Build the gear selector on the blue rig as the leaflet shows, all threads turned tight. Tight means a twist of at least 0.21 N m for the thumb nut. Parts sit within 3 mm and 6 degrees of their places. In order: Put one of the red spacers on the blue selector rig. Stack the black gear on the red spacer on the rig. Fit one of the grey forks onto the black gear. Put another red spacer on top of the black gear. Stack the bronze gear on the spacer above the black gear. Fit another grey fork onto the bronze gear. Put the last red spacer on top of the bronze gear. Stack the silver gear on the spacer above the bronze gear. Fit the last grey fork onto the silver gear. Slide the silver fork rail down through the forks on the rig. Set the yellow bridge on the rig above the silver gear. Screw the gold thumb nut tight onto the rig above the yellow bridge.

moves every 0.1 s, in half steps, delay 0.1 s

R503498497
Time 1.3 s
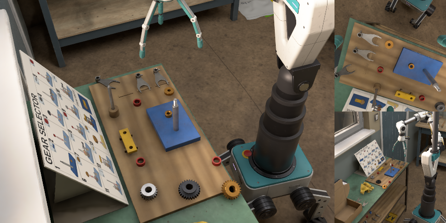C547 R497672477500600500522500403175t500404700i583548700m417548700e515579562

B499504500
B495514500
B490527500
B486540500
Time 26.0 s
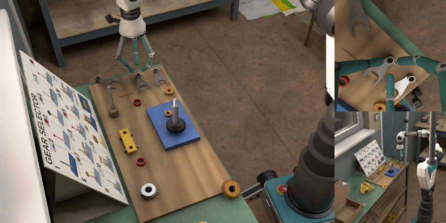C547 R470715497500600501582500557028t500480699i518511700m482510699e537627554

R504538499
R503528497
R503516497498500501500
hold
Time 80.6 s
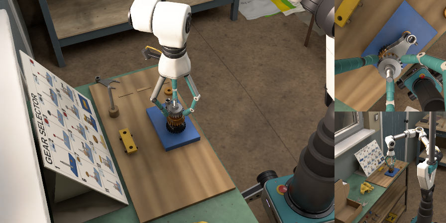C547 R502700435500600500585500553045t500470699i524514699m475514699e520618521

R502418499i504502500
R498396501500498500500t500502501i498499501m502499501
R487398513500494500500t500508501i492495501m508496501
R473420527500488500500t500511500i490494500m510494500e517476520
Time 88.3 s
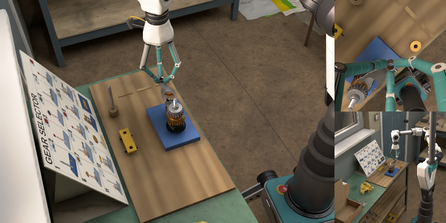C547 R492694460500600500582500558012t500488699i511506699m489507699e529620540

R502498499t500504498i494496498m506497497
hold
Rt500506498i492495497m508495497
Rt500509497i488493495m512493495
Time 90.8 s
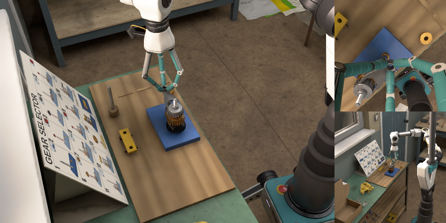C547 R494697453504600496582499558011t500488698i511506699m489506699e526622538

R514498470
R511498478
Rt500511497i485492494m515491494
Rt500510497i486492495m514492494
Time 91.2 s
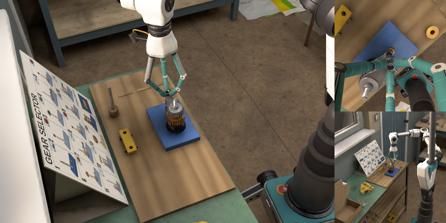C547 R496697449505600495582499558011t500488699i511506699m489506699e525622535

Rt500509497i487493495m513493494
Rt500508497i489494495m512493495
Rt500506498i492495497m509495497
Rt500502499i497498499m503498499
Rt500499500i500500501m499500500
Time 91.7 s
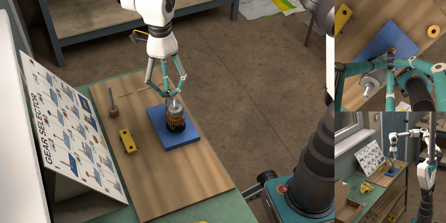C547 R496697448505600495582499558012t500488699i511506699m489506699e525622534

Rt500499500i501501500m499501500
Rt500498500i501501500m499501500
Ri501501499m499501500
hold
Rt500499500
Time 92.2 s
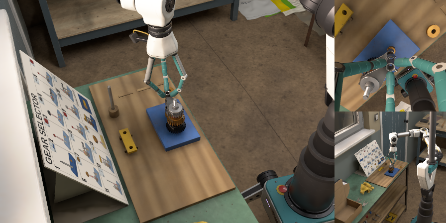C547 R496697448505600495582499558017t500485699i513507699m487508699e525622534

R502494499t500497500i502501500m498501500
R502480499
R500466500
R489466499i501501500
R470478501501502502500m499500500
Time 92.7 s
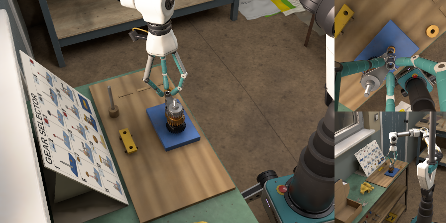C547 R496694448505600495582499558022t500482699i515508699m485509699e525621534

R435490507e493494482
R406494512503504503500e488496473
R382492517504504505500
R370488519505506506500
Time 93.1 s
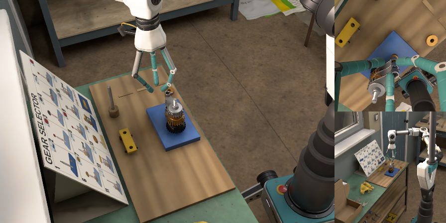C547 R489692449505600496582499557023t500482699i515509699m484509699e524620532

R367484518505506506500
R376482516505506506500
R401480514505504506500
R429484512
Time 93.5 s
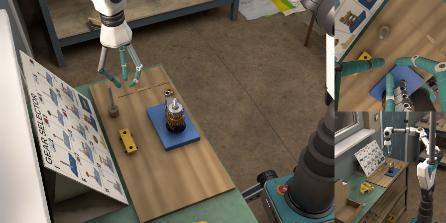C547 R463690453502600498584499554023t500482699i516509699m484509699e520620522

R461488506
hold
R499496498
hold
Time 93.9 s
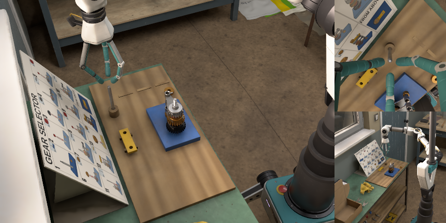C547 R453688455501600500585499553023t500482699i516509699m484509699e518621516

hold
hold
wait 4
R506510498
R506524498
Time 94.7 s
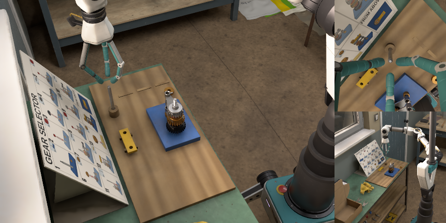C547 R453688455500600500585500553023t500482699i516509699m484509699e518620517

R504538499501502502500
R502542499
R502538499
R503530497
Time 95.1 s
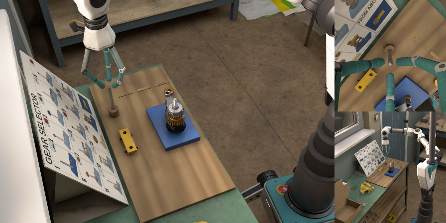C547 R453693455500600500585500552023t500482699i516509699m484509699e518623517

R504516499
hold
hold
Rt500502500i499499500m502499500
